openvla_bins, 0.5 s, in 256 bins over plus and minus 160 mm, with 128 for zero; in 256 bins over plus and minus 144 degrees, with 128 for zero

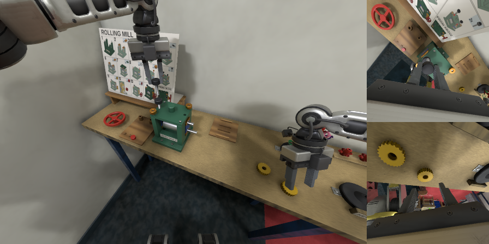R 355 187 374, 6 97 24, 99 -8 8, 55. L -98 -149 431, 0 72 70, 99 -12 12, 28. Base. Camera 1292, 0 -72 -70

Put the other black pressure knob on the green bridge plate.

128 128 128 128 128 128 129 198 154 101 128 95 96 42 128 128 128
